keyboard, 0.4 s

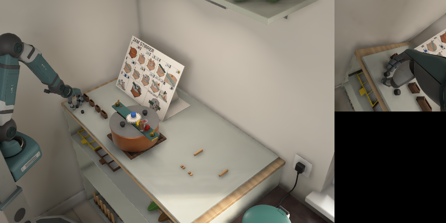R -527 1242 1569, 0 100 0, 44 0 90, 31, tips 15 24 124, 23 70 126, 6 69 125. Base. Camera 1270, -2 64 77, 100 4 0

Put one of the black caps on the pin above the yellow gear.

> x10 thumb 0 6 0 index 0 -6 0 middle 0 -5 0
